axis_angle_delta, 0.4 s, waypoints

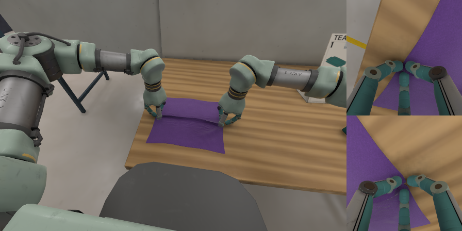R 500 -149 815, 0 0 -100, -87 -49 -1, 15, tips 0 -14 147, 12 7 147, -16 9 146. L 498 144 816, 0 0 -100, 86 -51 0, 9, tips 0 11 147, 10 -6 147, -13 -7 147. Base. Head 9 49. Camera 103 12 1277, 65 10 -75, 15 -99 0

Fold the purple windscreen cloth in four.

right position: 0.0 0.2 -0.2; rotation: -0.62 0.76 -0.19 0.3; gripper: 0.0; thumb: 0.0 0.8 0.0; index: -0.7 -0.4 0.0; middle: 0.6 -0.4 0.0
left position: -0.2 -0.2 -0.4; rotation: 0.40 0.53 0.75 0.5; gripper: 0.0; thumb: 0.0 -0.6 0.0; index: -0.9 0.5 -0.1; middle: 0.8 0.4 0.0
base: 0.0 0.0 0.0
head: 0.2 0.0
